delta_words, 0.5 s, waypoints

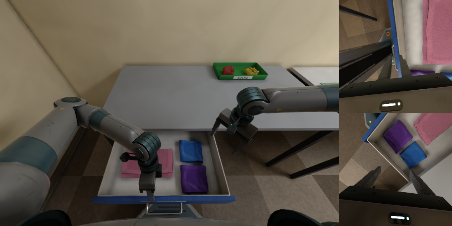R 250 520 274, -1 100 0, -62 0 79, 105. L -74 599 85, -1 94 -35, 0 35 94, 26. Base. Head 0 49. Camera 1423, 0 75 66, 100 0 0

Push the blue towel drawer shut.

R right 85 up 8 away 15 ccw 16 open 5 L right 35 down 41 near 50 tipaway 1 B500500500
